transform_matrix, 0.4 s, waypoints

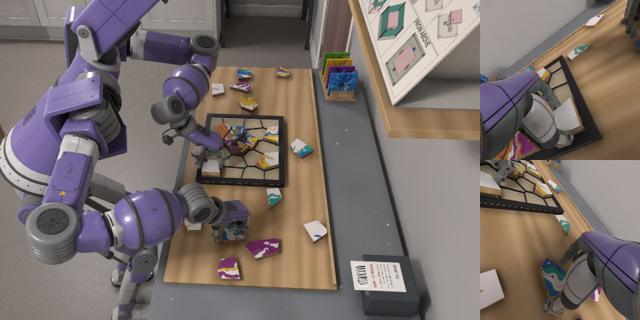R 370 -372 35, 0 0 -100, 91 42 0, 45, tips 15 5 124, 15 87 125, 6 44 74, -10 40 66. L 355 -132 48, 2 0 -100, -99 17 -2, 27, tips 16 -17 124, 15 -75 125, 6 -45 63, -10 -43 55. Base. Camera 247 -1088 986, 14 71 -69, 98 -20 0
right matrix: -0.423 0.906 0.001 0.370 0.906 0.423 -0.001 -0.372 -0.001 0.000 -1.000 0.035; gripper: 0.045; thumb: 0.015 0.005 0.124; index: 0.015 0.087 0.125; middle: 0.006 0.044 0.074; ring: -0.010 0.040 0.066
left matrix: -0.169 -0.985 0.016 0.355 -0.986 0.169 0.000 -0.132 -0.002 -0.016 -1.000 0.048; gripper: 0.027; thumb: 0.016 -0.017 0.124; index: 0.015 -0.075 0.125; middle: 0.006 -0.045 0.063; ring: -0.010 -0.043 0.055
base: 0.000 0.000 0.000

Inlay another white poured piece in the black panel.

right matrix: -0.423 0.906 0.001 0.371 0.906 0.423 -0.001 -0.372 -0.001 0.000 -1.000 0.025; gripper: 0.038; thumb: 0.015 0.011 0.125; index: 0.015 0.082 0.125; middle: 0.006 0.044 0.075; ring: -0.010 0.040 0.067
left matrix: -0.173 -0.985 0.017 0.355 -0.985 0.173 -0.001 -0.132 -0.001 -0.017 -1.000 0.040; gripper: 0.012; thumb: 0.017 -0.029 0.122; index: 0.016 -0.063 0.123
